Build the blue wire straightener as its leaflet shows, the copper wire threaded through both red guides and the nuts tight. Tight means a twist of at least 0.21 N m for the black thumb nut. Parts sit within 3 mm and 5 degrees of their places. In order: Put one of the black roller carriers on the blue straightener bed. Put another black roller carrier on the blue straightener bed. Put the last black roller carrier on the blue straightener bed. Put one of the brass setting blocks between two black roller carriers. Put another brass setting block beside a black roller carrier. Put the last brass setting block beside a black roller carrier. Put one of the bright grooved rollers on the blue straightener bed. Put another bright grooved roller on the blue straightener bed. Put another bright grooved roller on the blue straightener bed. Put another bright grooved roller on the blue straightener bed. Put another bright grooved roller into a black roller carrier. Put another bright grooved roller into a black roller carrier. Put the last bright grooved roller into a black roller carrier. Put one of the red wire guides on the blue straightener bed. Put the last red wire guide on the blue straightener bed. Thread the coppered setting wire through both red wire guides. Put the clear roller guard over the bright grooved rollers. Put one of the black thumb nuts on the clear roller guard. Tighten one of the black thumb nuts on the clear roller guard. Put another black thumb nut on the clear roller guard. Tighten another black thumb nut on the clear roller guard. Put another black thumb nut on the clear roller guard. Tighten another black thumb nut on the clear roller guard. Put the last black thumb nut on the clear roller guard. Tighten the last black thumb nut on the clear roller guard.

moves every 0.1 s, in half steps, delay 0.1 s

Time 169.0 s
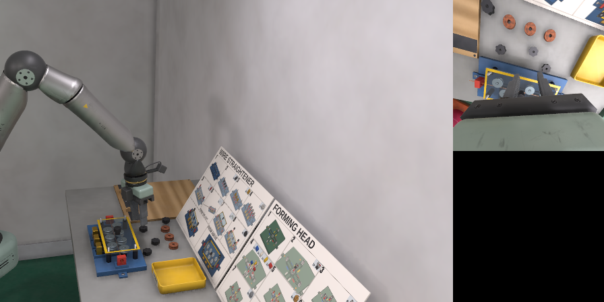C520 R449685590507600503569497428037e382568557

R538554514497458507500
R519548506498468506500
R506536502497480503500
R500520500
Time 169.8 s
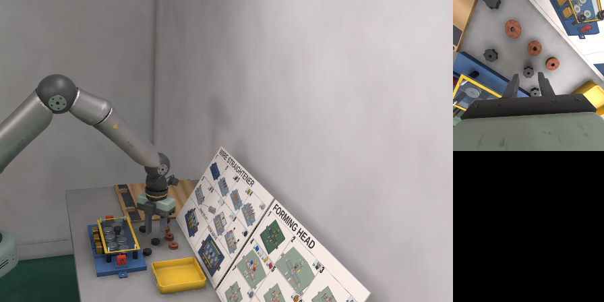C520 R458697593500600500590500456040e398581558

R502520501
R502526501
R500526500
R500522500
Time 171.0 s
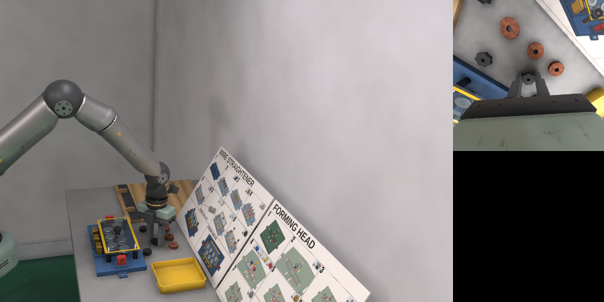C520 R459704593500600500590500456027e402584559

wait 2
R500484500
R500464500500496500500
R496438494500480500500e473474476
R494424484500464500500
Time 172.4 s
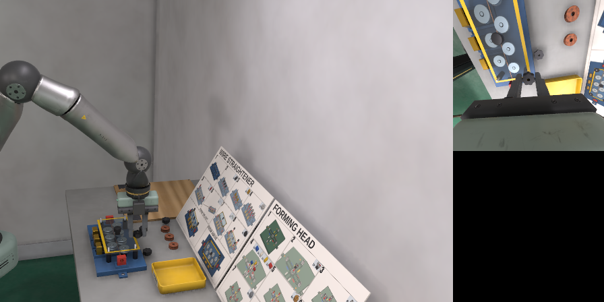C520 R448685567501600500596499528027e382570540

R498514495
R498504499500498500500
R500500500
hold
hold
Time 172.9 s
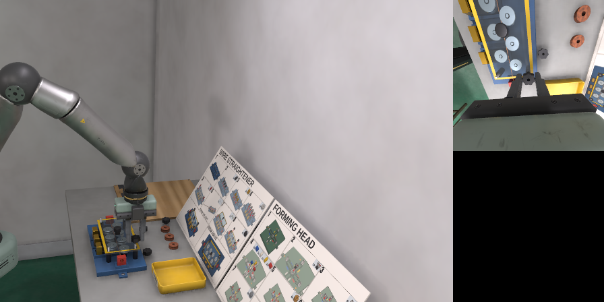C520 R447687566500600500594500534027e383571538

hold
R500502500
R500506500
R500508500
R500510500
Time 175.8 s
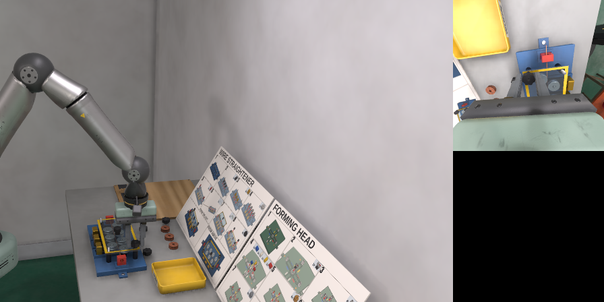C520 R447691565500600500402500481027e383569564

R502502501500612500500
R502502501500612500500
R502502501500612500500e502504527
R502502501500612500500
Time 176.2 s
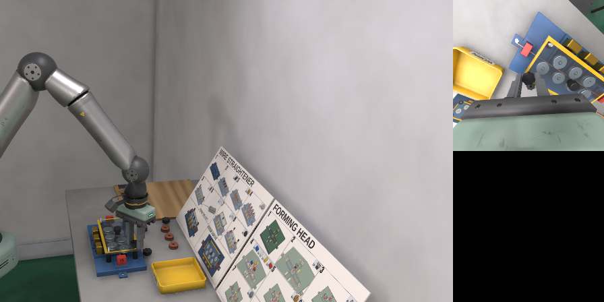C520 R447691565500600500423500563027e382570571

R502502501500604500500
R502502501500564500500
R502502501500522500500
hold
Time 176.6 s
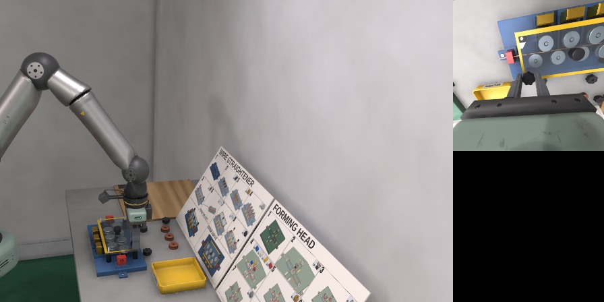C520 R447691565500600500473500596027e382571577

hold
R500500500500500500500
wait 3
R500500500500500500514
R500500500500500500507
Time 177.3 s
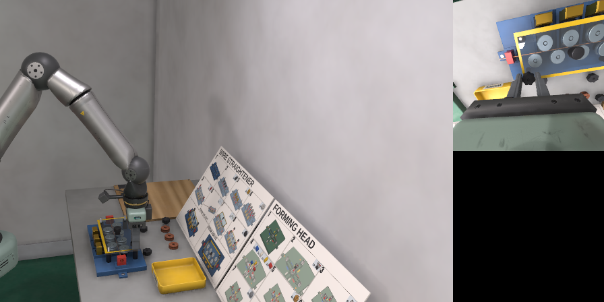C520 R447691565500600500474500597027e382571577

hold
hold
R500500500500496500500
R502500501500458500500
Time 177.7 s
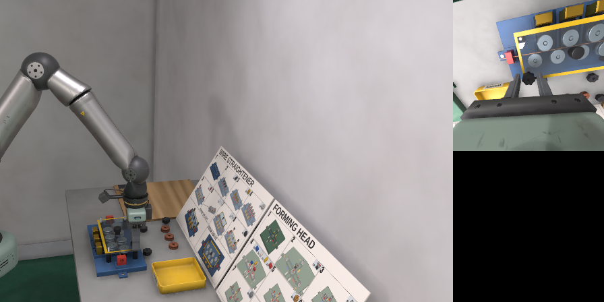C520 R447691565500600500474500597034e382571577

R503502499500412500500
R501502498500392500500
R500500500500388500500
R502500501500386500500
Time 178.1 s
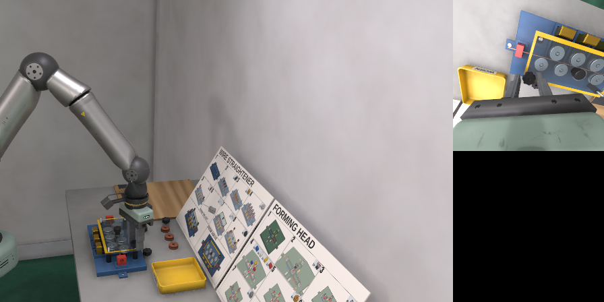C520 R447691565500600500427500569034e382570573

R502500501500386500500e503496462
R500500500502388501500
R498498499502388501500
R500500500500386500500
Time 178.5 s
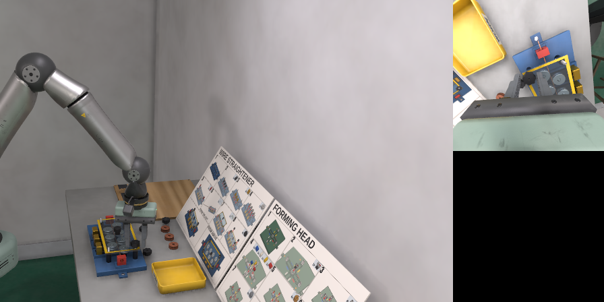C520 R448691565500600500401500488034e383569565

R500500500500388500500
R500500500500388500500
R500500500500386500500e504502465
R500500500500386500500
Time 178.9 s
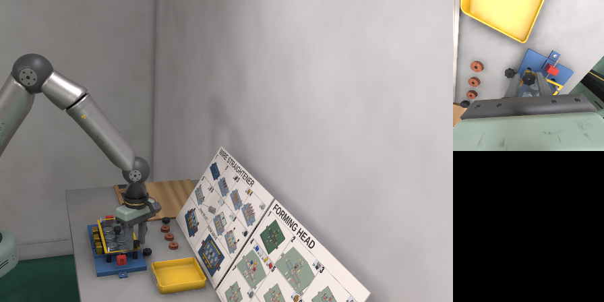C520 R448691565500600500446500416034e383569559

R500500500500388500500
R499500502500388500500
R500500500500388500500
R500500500500388500500e505506463
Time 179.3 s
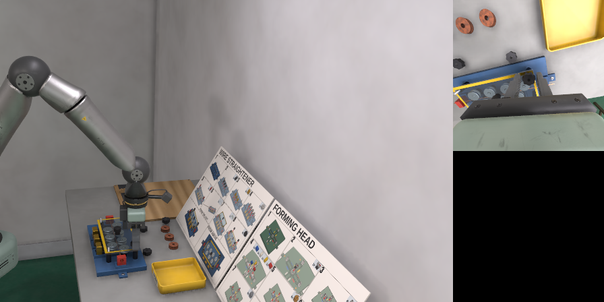C520 R448691566500600500530500405034e384569552

R500500500500386500500
R500500500500386500500
R500502500500388500500
R498500499500388500500
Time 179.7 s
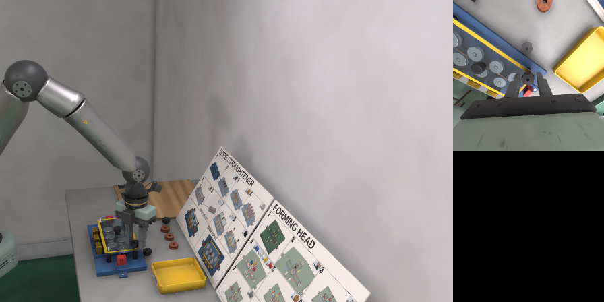C520 R448691566500600500593500462034e385571544

R500500500500388500500
R500500500500386500500e507514457
R501500498500388500500
R501500498500388500500
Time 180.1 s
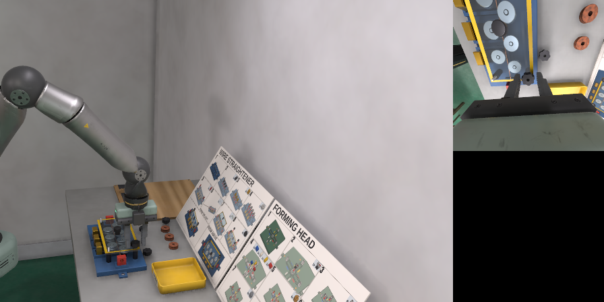C520 R447691566500600500588500547034e386573536

R499500502500390500478
R500500500500426500500
R500500500500472500500
hold
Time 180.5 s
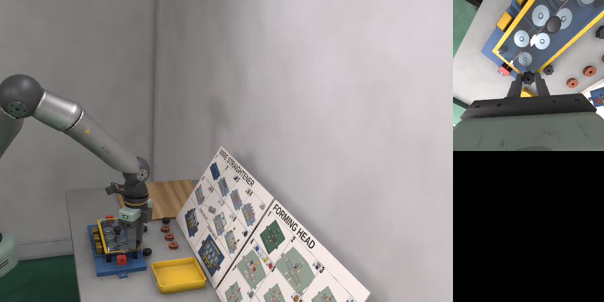C520 R447691565500600499533501595027e387576529

R500500500502502501494
R500500500500520500500
R500500500500544500493e498494510
R500500500500572500504
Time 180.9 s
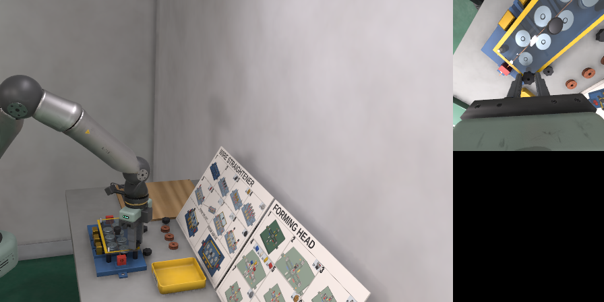C520 R447691565500600500533500594027e387576530

R500500500500596500500
R499500502500606500500
R499502502500608500500
R501502503500608500500
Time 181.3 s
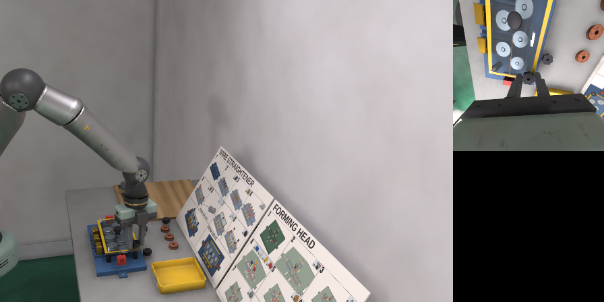C520 R447691565500600500587500550027e386573536

R501500503500608500500e496492531
R501502503500610500500
R501502503500608500500
R503502503500608500500
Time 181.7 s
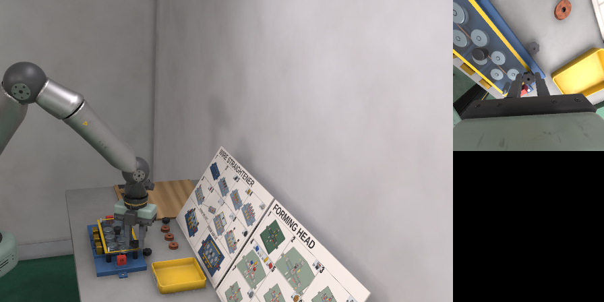C520 R447691565500600500595500468027e385571544

R503502503500608500500
R504502502500608500500
R504502502500610500500e500498526
R504502502500610500500
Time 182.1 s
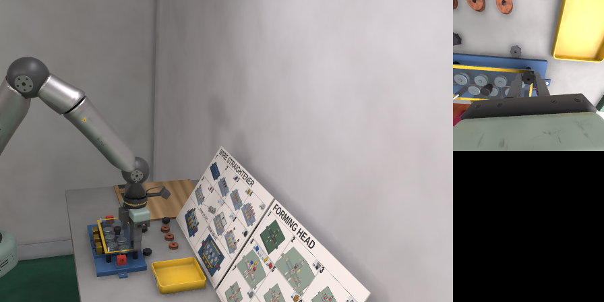C520 R447691565500600500540500408027e384569552

R504502502500608500500
R504502502500608500500
R504502500500608500500
R504502500498610499500
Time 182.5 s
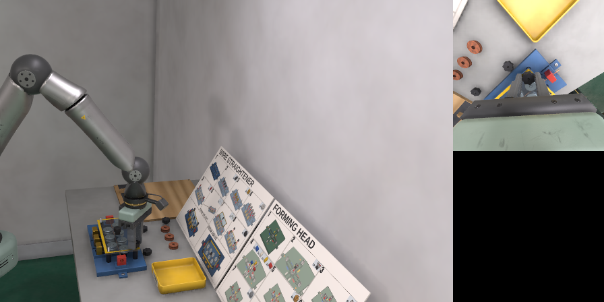C520 R447691566500600500468500405027e383569558

R504502500498610499500e500502526
R503502499500608500500
R503502499500608500500
R503502499498608499500
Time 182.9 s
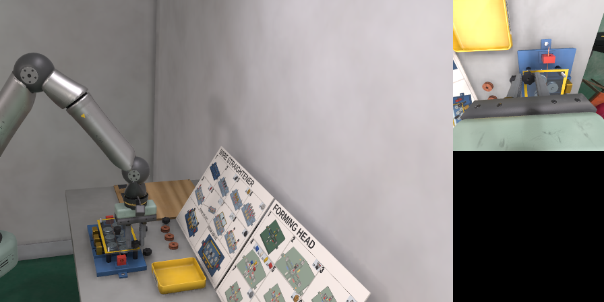C520 R447691566500600500408500462027e383569564

R503502499500610500500
R501502498500610500500
R501502498499608502500e501506529
R501502498499608502500
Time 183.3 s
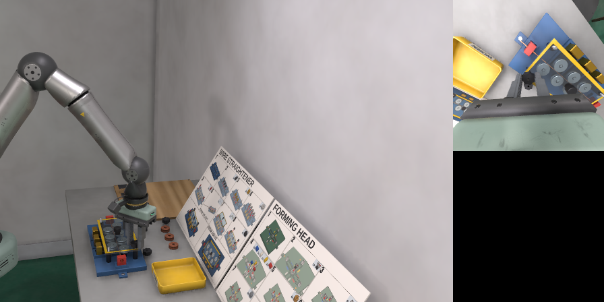C520 R447691566500600500415500553027e382570572

R501502498499606502500
R501502498500572500500
hold
R500502500500504500500
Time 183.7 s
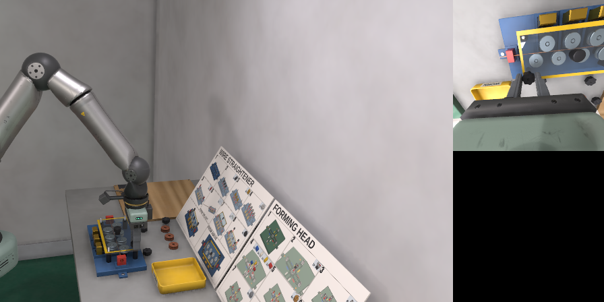C520 R447691565500600500471500596027e382571578

hold
R500502500500500500515
R501502498500500500507
hold
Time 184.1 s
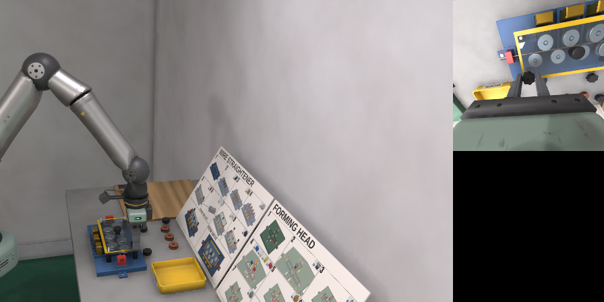C520 R447691565500600500473500596029e382571578

R500500500
R499500502500496500500
R499500502500460500500
R500500500500414500500
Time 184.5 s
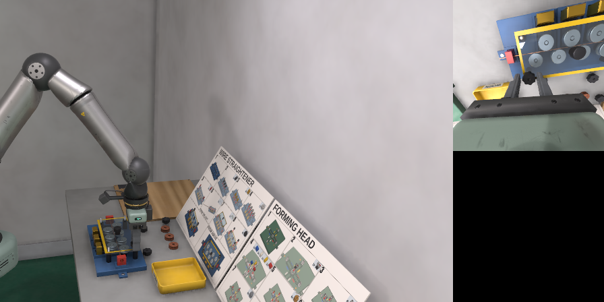C520 R447692565500600500472500596034e382571578

R501498498500392500500e503492462
R500498500500388500500
R500500500500388500500
R502502501500386500500
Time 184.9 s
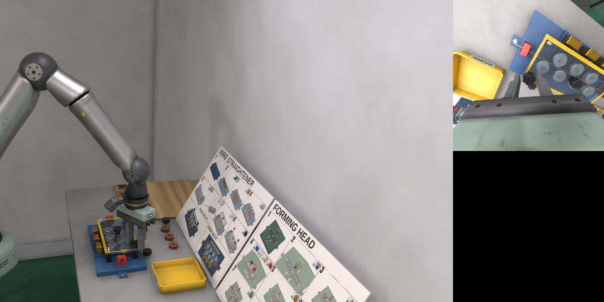C520 R447691565500600500414500551034e383570571

R502500501500386500500
R500498500500386500500e500498463
R500500500500388500500
R500500500502388501500
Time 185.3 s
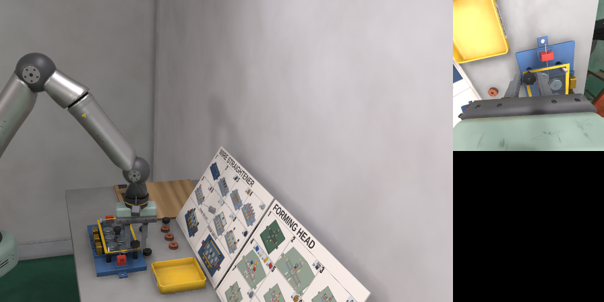C520 R448692566500600500406500466034e383569564

R499500502502388501500
R500500500500388500500
R500500500500386500500
R500500500500386500500e504502465
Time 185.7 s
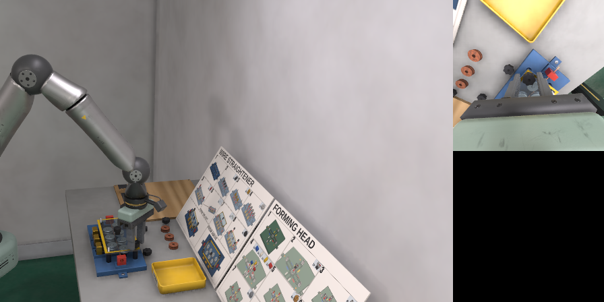C520 R448691566500600500465500406034e384569558

R498500499500388500500
R498502499500388500500
R499500502500386500500
R500500500500388500500
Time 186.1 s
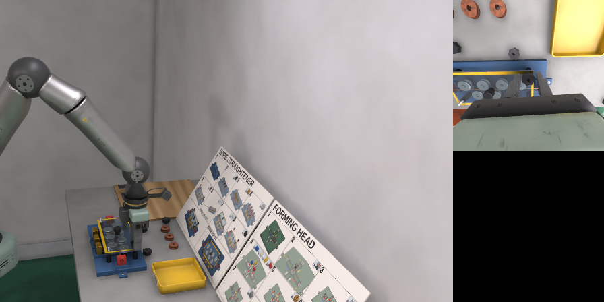C520 R447692566500600500550500413034e384570550

R500500500500388500500e505508461
R500500500500388500500
R501500498500388500500
R500500500500386500500
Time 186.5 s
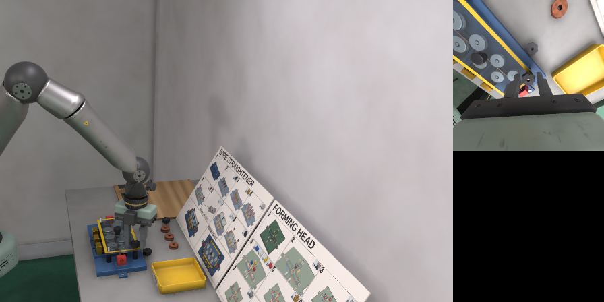C520 R447692566500600500599500483034e385571542

R500500500500386500500
R498500499500390500478e505516457
R500500500500428500500
R503500499502474501500
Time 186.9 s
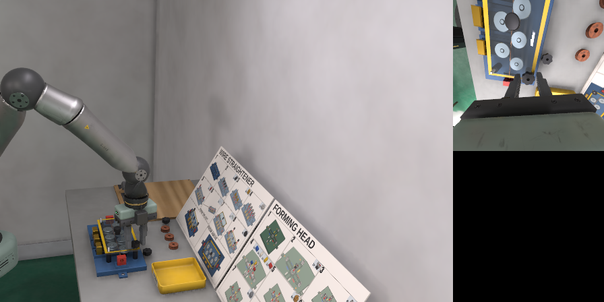C520 R447691566500600500576500565025e386574534

hold
R503500499500502500495
R502500501500520500500
R502500501500544500500
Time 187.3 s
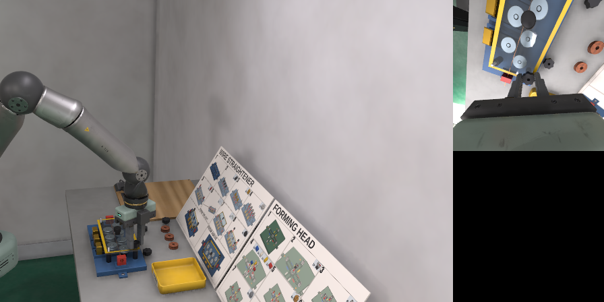C520 R447691566500600500568500573025e387575532

R502502501500574500500
R502502501500598500500
R502502501500608500500
R502502501500610500500
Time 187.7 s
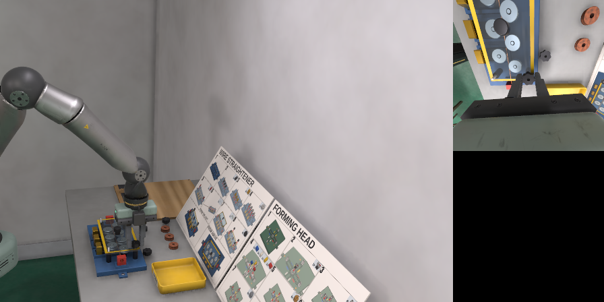C520 R447691566500600500595500530025e386573538

R502502501498610499500
R502502501498610499500e498494532
R502502501500610500500
R502502501500610500500
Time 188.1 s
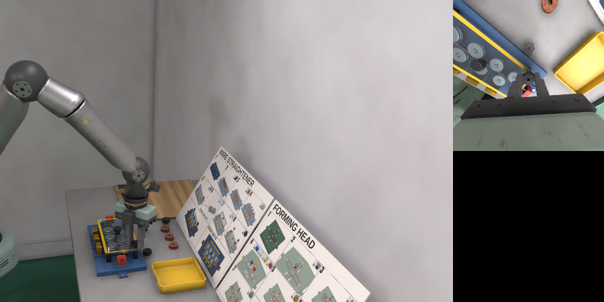C520 R447691566500600500586500449025e385571546

R502502501500610500500
R502502501500610500500
R502502501500610500500
R502502501500610500500
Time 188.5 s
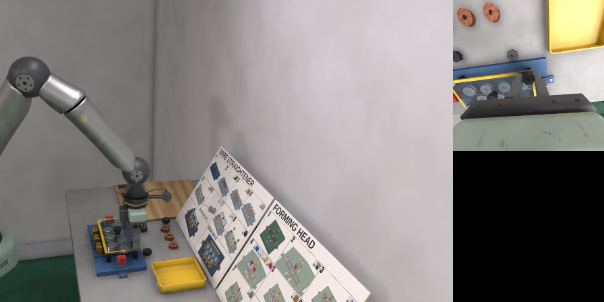C520 R447692565500600500519500402025e384569553

R502502501500610500500e500500526
R502502501500610500500
R502502501500610500500
R502502501500610500500
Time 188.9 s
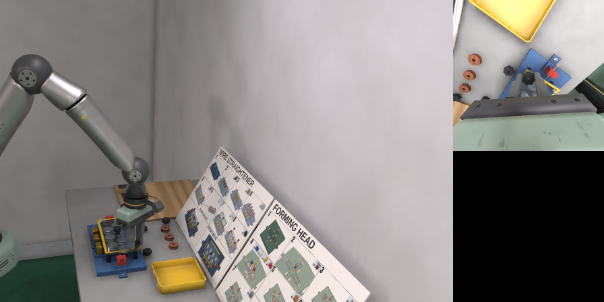C520 R447692565500600500439500421025e383569559

R502502501500608500500
R502502501500608500500e500502526
R502502501500610500500
R502502501500610500500
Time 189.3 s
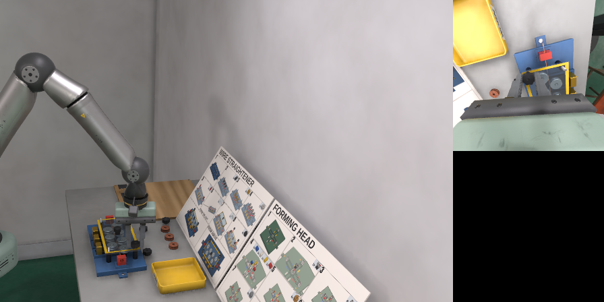C520 R447692565500600500400500492025e383569566

R502502501499610502500
R502502501499610502500
R502502501500610500500e501506529
R502502501500606500500
